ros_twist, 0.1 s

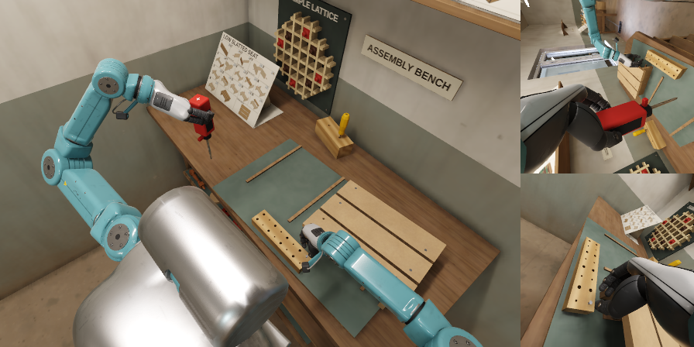R 425 4 105, -1 0 -100, 53 85 -1, 17, tips 15 31 124, 24 63 125, 7 63 126. L 379 378 452, 79 6 -61, -7 100 0, 36, tips 15 -21 124, 24 -72 126, 6 -71 125. Base. Camera 21 -173 959, 47 44 -77, 68 -73 0

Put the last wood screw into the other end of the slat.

right_twist: {linear: {x: -0.003, y: 0.003, z: -0.007}, angular: {x: 0.02, y: -0.03, z: -0.05}}
right_gripper: {position: 0.017}
right_thumb: {thumb_x: 0.000, thumb_y: 0.000, thumb_z: 0.000}
right_index: {index_x: 0.000, index_y: 0.000, index_z: 0.000}
right_middle: {middle_x: 0.000, middle_y: 0.000, middle_z: 0.000}
left_twist: {linear: {x: 0.000, y: 0.000, z: 0.000}, angular: {x: 0.00, y: 0.00, z: 0.00}}
left_gripper: {position: 0.020}
left_thumb: {thumb_x: 0.000, thumb_y: 0.000, thumb_z: 0.000}
left_index: {index_x: 0.000, index_y: 0.000, index_z: 0.000}
left_middle: {middle_x: 0.000, middle_y: 0.000, middle_z: 0.000}
cmd_vel: {linear: {x: 0.000, y: 0.000}, angular: {z: 0.00}}
